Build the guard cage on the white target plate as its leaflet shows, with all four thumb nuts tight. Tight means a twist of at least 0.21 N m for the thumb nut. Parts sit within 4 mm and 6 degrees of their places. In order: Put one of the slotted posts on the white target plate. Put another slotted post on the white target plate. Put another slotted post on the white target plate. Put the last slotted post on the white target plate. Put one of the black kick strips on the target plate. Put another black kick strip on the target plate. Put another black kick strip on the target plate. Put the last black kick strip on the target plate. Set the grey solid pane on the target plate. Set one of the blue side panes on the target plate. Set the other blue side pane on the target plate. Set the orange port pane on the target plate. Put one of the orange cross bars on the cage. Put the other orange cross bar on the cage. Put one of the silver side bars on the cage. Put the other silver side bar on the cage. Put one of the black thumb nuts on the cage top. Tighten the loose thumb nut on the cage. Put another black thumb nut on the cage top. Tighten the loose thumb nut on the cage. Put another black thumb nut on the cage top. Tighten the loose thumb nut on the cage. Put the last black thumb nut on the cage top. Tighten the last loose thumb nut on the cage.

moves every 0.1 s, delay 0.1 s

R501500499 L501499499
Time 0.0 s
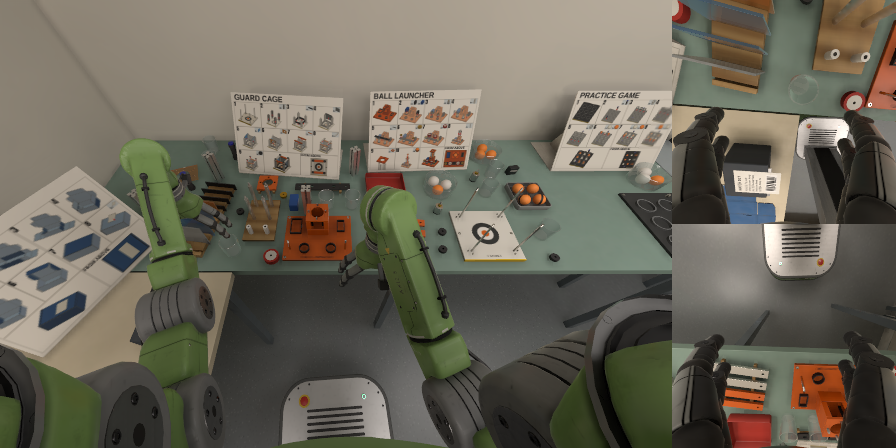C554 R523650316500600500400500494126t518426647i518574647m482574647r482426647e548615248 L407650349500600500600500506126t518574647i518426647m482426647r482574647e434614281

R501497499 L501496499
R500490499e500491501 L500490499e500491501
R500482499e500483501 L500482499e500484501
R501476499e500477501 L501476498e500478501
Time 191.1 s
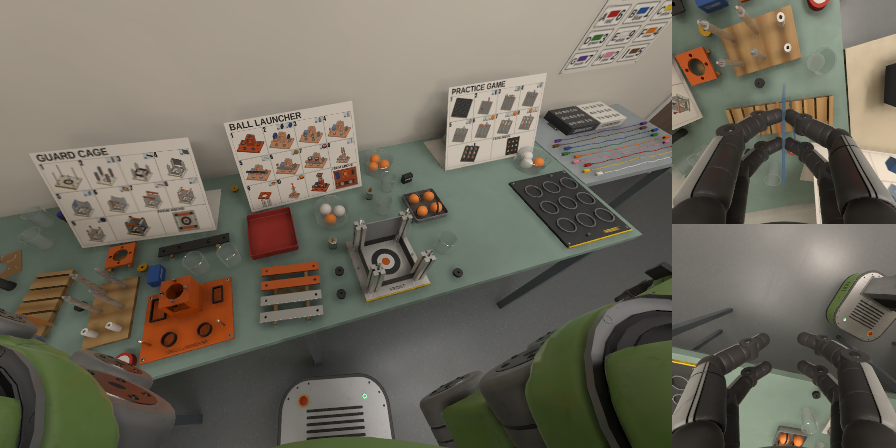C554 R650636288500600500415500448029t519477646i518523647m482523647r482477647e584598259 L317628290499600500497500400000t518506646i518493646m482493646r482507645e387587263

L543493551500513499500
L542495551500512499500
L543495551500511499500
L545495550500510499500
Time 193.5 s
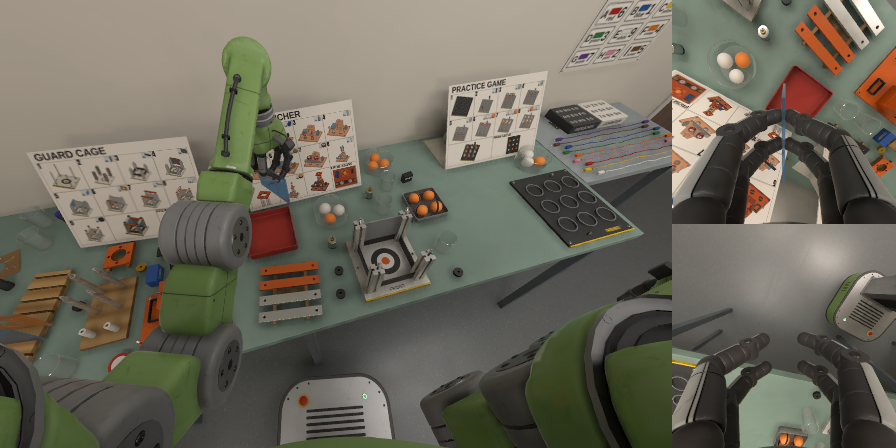C554 R650636288500600500415500448029t519477646i518523647m482523647r482477647e583597259 L465617370499600499432499426000t518506646i518492646m482493646r482507645e455579298

L564497485500508499500
L563496482501508500500e530500493
Re501500501 L562496479500508500500e530503494
L561496477500508499500
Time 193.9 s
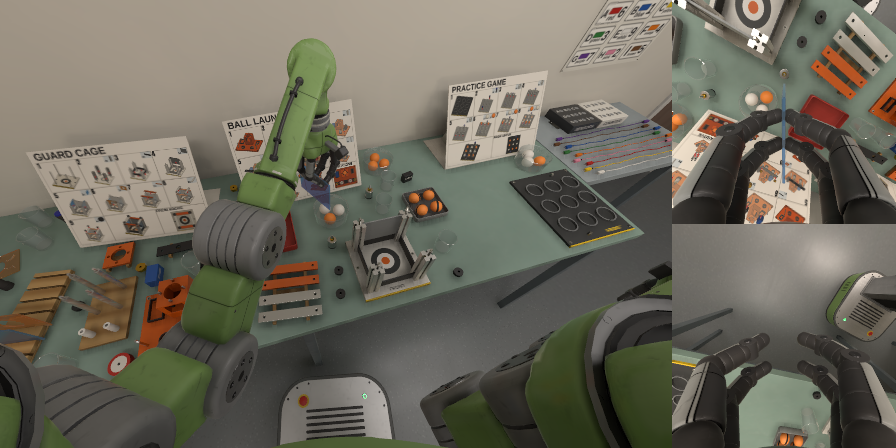C554 R650635288500600500415500448029t519477646i518523647m482523647r482477647e583597259 L493615364499600500424499435000t519506646i518493646m482493646r482507645e468577295

L561496475500509499500
L560498472500511499500
L560498472500512499500
Re501499501 L560499472500513499500e532499494
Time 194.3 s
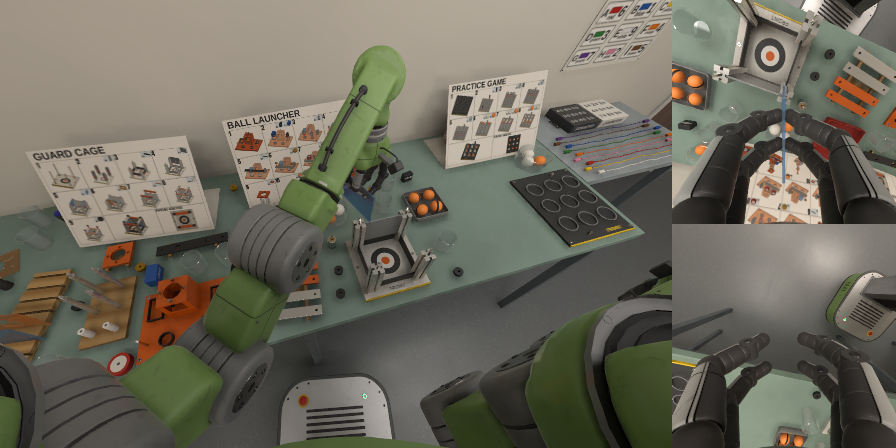C554 R650635288500600500415500448029t519477646i518523647m482523647r482477647e583597259 L520614353499600500415500447000t519506646i518493646m482493646r482507645e481576291

L559499473500513499500e533499495
L556499475500514499500e533497497
L551499479500514499500e531496498
L536499485500510499500e523497499
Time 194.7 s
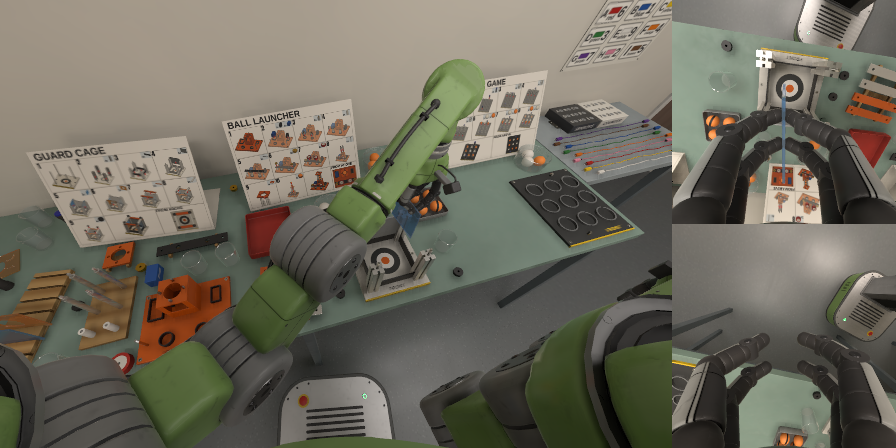C554 R650635288500600500415500448029t519477646i518523647m482523647r482477647e582597259 L546614342499600499406499465000t519506646i518493646m482493646r482507645e494575289

L519501492500506499500
L506508496501503499500
L500516498
L498519499
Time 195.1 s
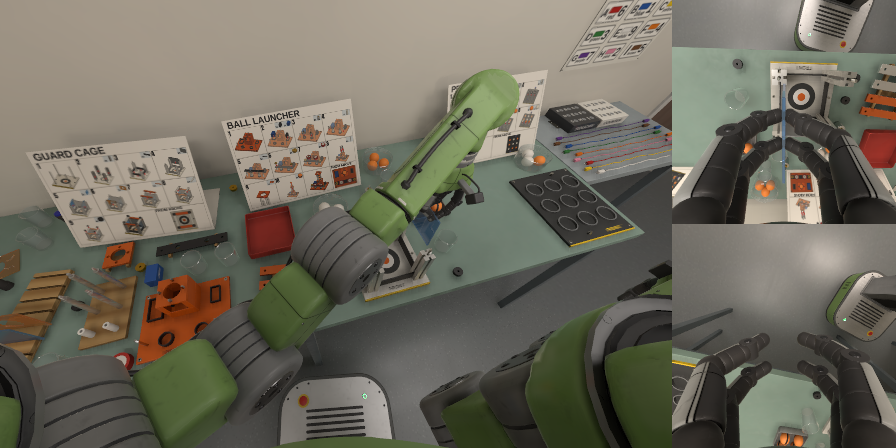C554 R649635288500600500415500448029t519477646i518523647m482523647r482477647e582597259 L554617339499600500404499473000t519506646i518493646m482493646r482507645e501575288

L499517499
L499510499
hold
hold
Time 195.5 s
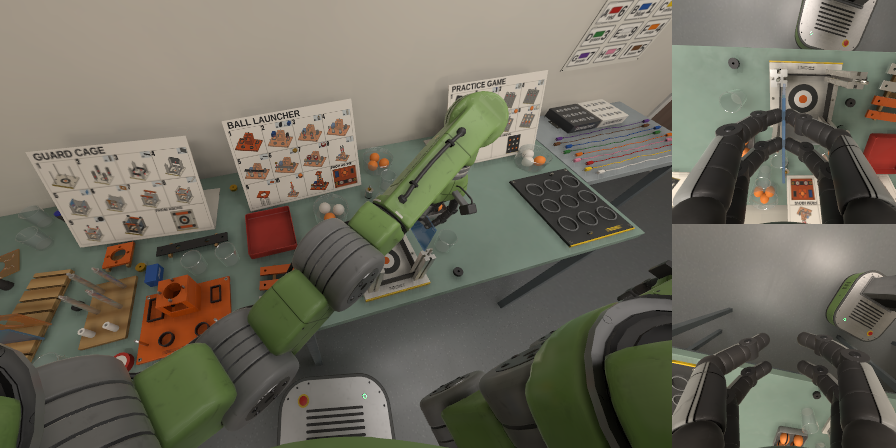C554 R650635288500600500415500448029t519477646i518523647m482523647r482477647e582597259 L554623339500600500404500473000t519506646i518493646m482493646r482507645e501581287

hold
hold
hold
L498499499
L497499499
